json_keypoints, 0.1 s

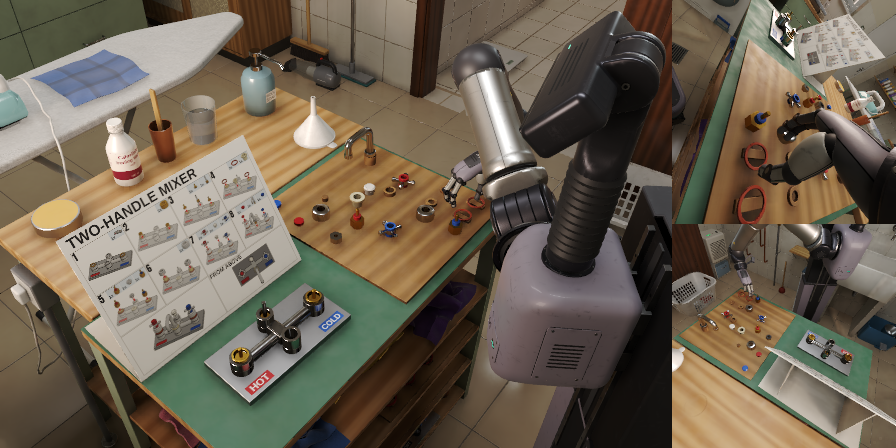R 114 -514 67, 0 0 -100, 93 37 0, 48, tips 13 9 104, 20 70 105, 5 70 105, -8 34 55. Base. Camera 302 625 1000, 7 -74 -67, -100 -9 -1
{"arm": {"points": [114.4, -514.1, 187.0, 82.7, -526.1, 67.0, 146.0, -500.9, 67.1], "thumb": [12.8, 9.0, 104.4], "index": [19.9, 69.6, 105.5], "middle": [4.9, 69.9, 105.0], "ring": [-8.4, 34.1, 55.2]}, "base": [0.0, 0.0, 0.000]}

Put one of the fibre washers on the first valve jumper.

{"arm": {"points": [114.0, -513.9, 166.3, 82.3, -526.0, 46.3, 145.6, -500.7, 46.4], "thumb": [12.9, 8.9, 104.4], "index": [20.6, 69.7, 105.4], "middle": [4.9, 69.9, 104.9], "ring": [-8.4, 34.2, 55.5]}, "base": [-0.2, -0.1, 0.000]}
